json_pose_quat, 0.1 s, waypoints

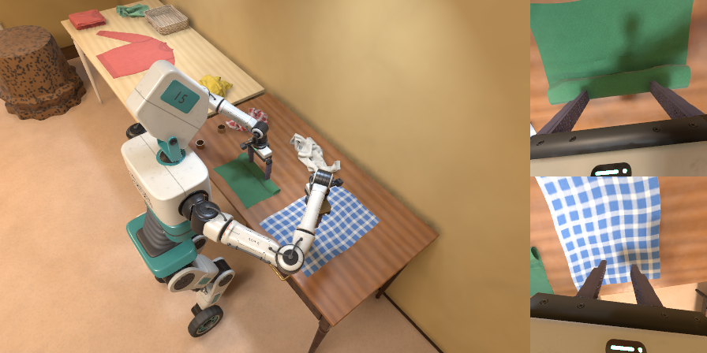R 441 -386 931, 0 0 -100, -33 -94 0, 50. L 500 36 815, 1 0 -100, 3 100 0, 128. Base. Camera -217 -845 2118, 42 49 -77, 78 -62 3
{"right": {"position": [0.441, -0.386, 0.931], "rotation": [0.002, -0.986, 0.166, 0.002], "gripper": 0.050}, "left": {"position": [0.500, 0.036, 0.815], "rotation": [0.003, 0.017, 1.000, 0.000], "gripper": 0.128}, "base": [0.000, 0.000, 0.000]}

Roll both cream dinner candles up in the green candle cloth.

{"right": {"position": [0.441, -0.386, 0.932], "rotation": [0.003, -0.985, 0.173, 0.002]}, "left": {"position": [0.491, 0.037, 0.813], "rotation": [0.003, 0.010, 1.000, 0.000]}}
